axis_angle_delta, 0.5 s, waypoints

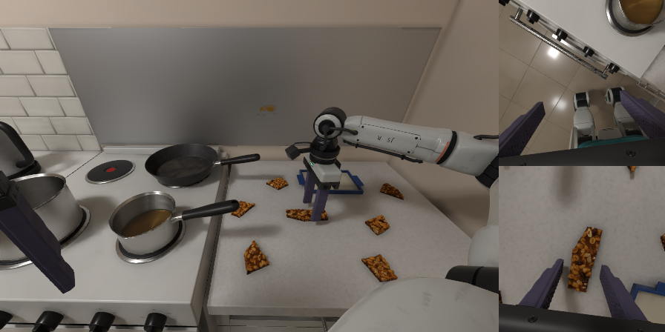R 359 -470 34, 0 0 -100, 82 -58 0, 62. L 361 95 228, 0 0 -100, 0 -100 0, 128. Base. Head -39 32. Camera 140 -57 445, 66 -54 -53, -63 -78 0

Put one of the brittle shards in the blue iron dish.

right position: 0.0 0.1 -1.4; gripper: 3.4
base: 0.0 0.0 0.0
